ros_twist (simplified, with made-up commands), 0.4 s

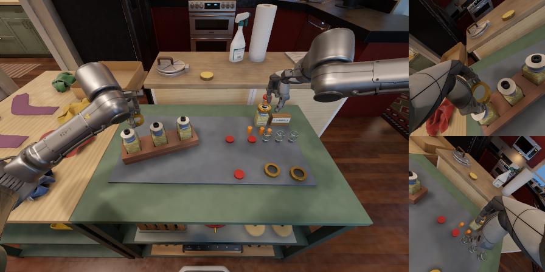R 625 -237 256, 0 0 -100, 98 20 0, 22, tips 14 24 134, 17 77 135, 7 47 80, -11 43 71. L 622 260 192, 1 0 -100, -98 -19 -1, 51, tips 13 -17 134, 26 -84 136, 7 -84 135, -11 -47 60. Base. Head 0 46. Camera 136 0 600, 69 0 -72, 0 -100 0

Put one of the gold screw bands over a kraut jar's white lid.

right_twist: {linear: {x: 0.000, y: 0.001, z: 0.000}, angular: {x: 0.00, y: 0.00, z: 0.00}}
right_gripper: {position: 0.022}
right_thumb: {thumb_x: 0.000, thumb_y: 0.000, thumb_z: 0.000}
right_index: {index_x: 0.000, index_y: 0.000, index_z: 0.000}
right_middle: {middle_x: 0.000, middle_y: 0.000, middle_z: 0.000}
right_ring: {ring_x: 0.000, ring_y: 0.000, ring_z: 0.000}
left_twist: {linear: {x: -0.057, y: 0.075, z: -0.020}, angular: {x: 0.00, y: 0.00, z: 0.00}}
left_gripper: {position: 0.036}
left_thumb: {thumb_x: 0.000, thumb_y: 0.000, thumb_z: 0.000}
left_index: {index_x: 0.000, index_y: 0.000, index_z: 0.000}
left_middle: {middle_x: 0.000, middle_y: 0.000, middle_z: 0.000}
left_ring: {ring_x: 0.000, ring_y: 0.000, ring_z: 0.000}
cmd_vel: {linear: {x: 0.000, y: 0.000}, angular: {z: 0.000}}
head: {pan: 0.00, tilt: 0.00}
